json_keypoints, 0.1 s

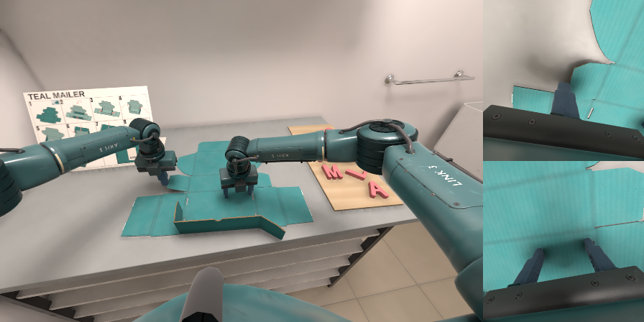R 518 -63 856, 15 0 -99, 2 -100 0, 70. L 588 185 879, 4 1 -100, -6 -100 -2, 0. Base. Head -9 41. Camera 110 -12 1360, 74 -11 -66, -15 -99 0
{"right": {"points": [500.4, -62.9, 974.7, 517.4, -17.5, 856.0, 518.9, -107.7, 856.0]}, "left": {"points": [583.9, 183.2, 998.6, 587.7, 174.8, 878.6, 589.0, 194.8, 878.9]}, "base": [0.0, 0.0, 0.000], "head": [-0.151, 0.720]}

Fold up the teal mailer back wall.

{"right": {"points": [499.0, -63.4, 963.1, 514.7, -17.8, 844.4, 516.6, -108.1, 844.2]}, "left": {"points": [583.9, 160.8, 1020.1, 587.6, 150.5, 900.2, 589.0, 170.8, 900.2]}, "base": [-0.1, -0.1, 0.000]}
